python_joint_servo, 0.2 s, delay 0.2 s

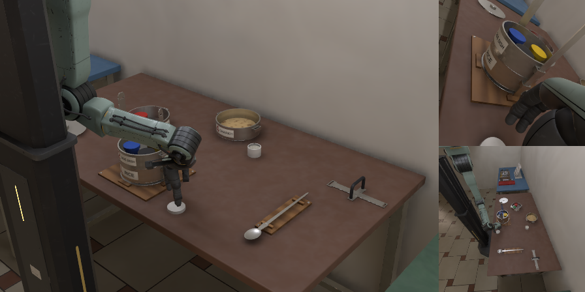R joints 74 -13 98 30 -107 -125, 217 -159 60, 1 -1 -100, 59 81 0, 64, tips 19 14 149, 31 97 150, 8 97 150, -13 48 80. Torso joints 829. Base. Camera -753 -1170 999, 66 57 -49, 64 -76 -2
arm.servo_j([1.286, -0.231, 1.710, 0.525, -1.860, -2.173])
arm.gripper.move(0.064)
arm.move_thumb(0.019, 0.014, 0.149)
arm.move_index(0.031, 0.097, 0.150)
arm.move_middle(0.008, 0.097, 0.150)
arm.move_ring(-0.013, 0.048, 0.080)
torso.move(0.829)
base.move(0.000, 0.000, 0.000)

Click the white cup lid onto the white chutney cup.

arm.servo_j([1.279, -0.221, 1.641, 0.506, -1.802, -2.198])
arm.gripper.move(0.061)
arm.move_thumb(0.019, 0.016, 0.149)
arm.move_index(0.031, 0.096, 0.150)
arm.move_middle(0.008, 0.096, 0.150)
